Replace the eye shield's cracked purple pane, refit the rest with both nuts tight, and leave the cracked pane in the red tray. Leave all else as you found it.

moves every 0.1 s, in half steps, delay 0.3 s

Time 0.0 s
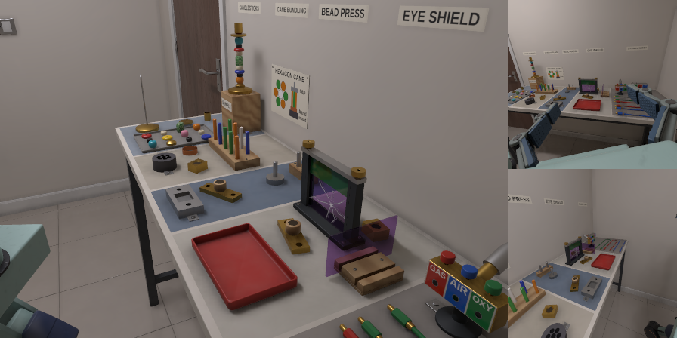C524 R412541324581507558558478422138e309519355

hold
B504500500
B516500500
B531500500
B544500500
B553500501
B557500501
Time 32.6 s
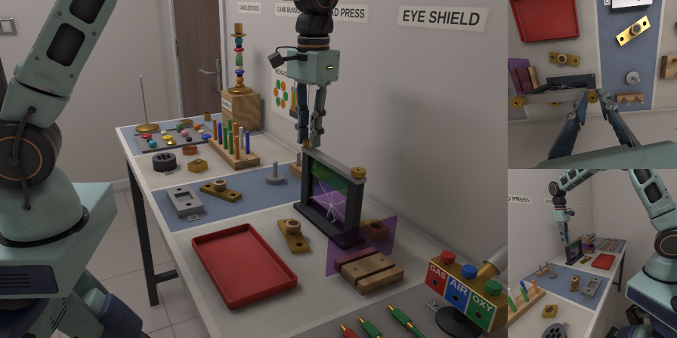C524 R529569448500600500434500575025e451478413

R502500501502382501500
R502500501502380501500
R502500501500382500500
R502500501500380500500
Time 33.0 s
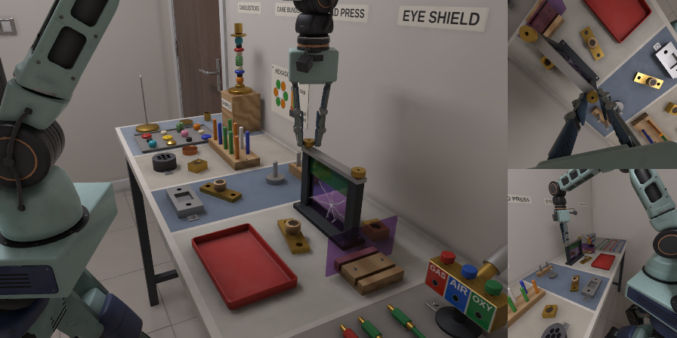C524 R529569448500600499400500495025e453479409

R500500500502382501500e507504485
R500500500502382501500
R500500500500380500500
R500500500500380500500
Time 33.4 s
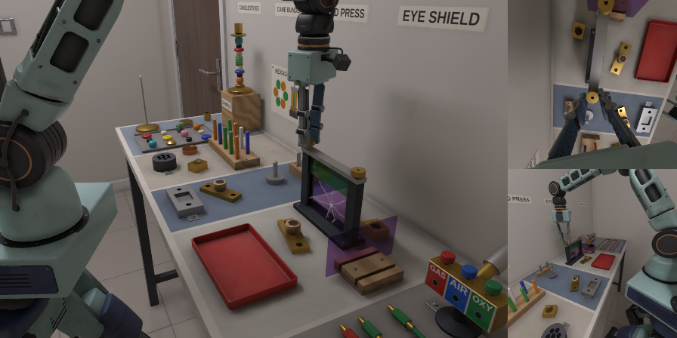C524 R529569448500600500441500419025e456480405

R500500500500388500500
R500498500500432500500
R500494500500476500500
R500492500
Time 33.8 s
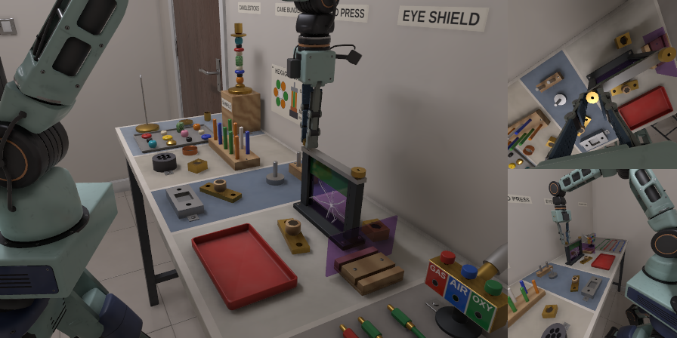C524 R529569448500600500526500404025e458481401

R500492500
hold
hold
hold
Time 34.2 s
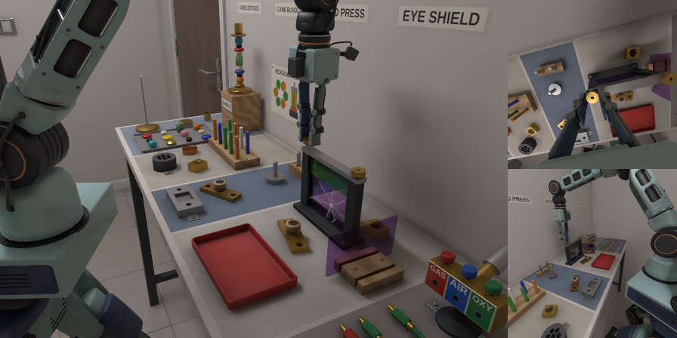C524 R529568448500600500545500411025e459481399

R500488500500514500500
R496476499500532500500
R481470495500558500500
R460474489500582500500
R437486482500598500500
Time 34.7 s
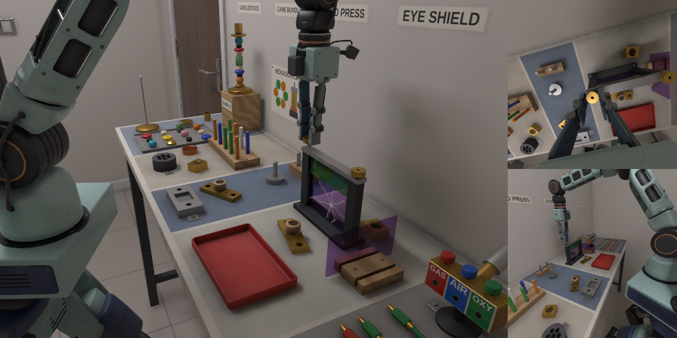C524 R529566448500600499541500409025e458481399

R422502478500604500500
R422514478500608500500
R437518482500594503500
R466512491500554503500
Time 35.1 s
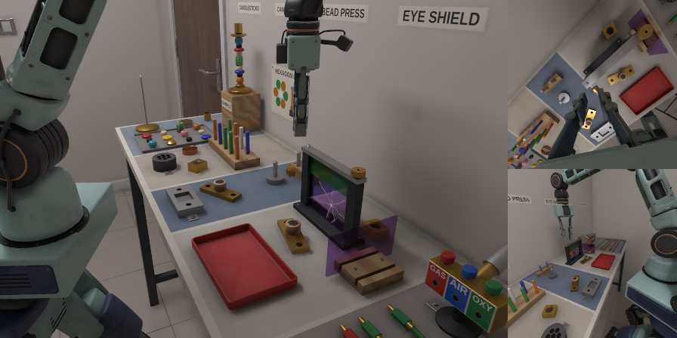C524 R521562446500600500486500401023e448475400

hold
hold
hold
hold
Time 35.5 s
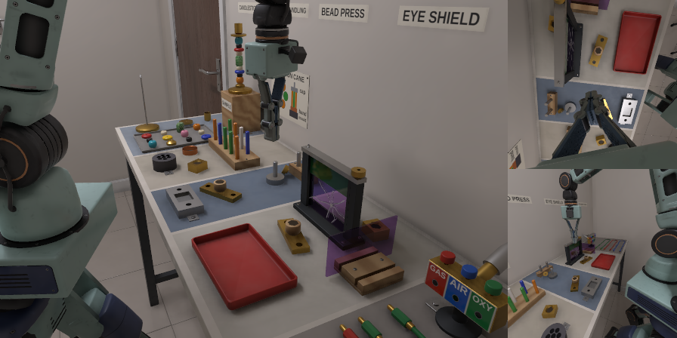C524 R508564442501600500430501428000e435469401

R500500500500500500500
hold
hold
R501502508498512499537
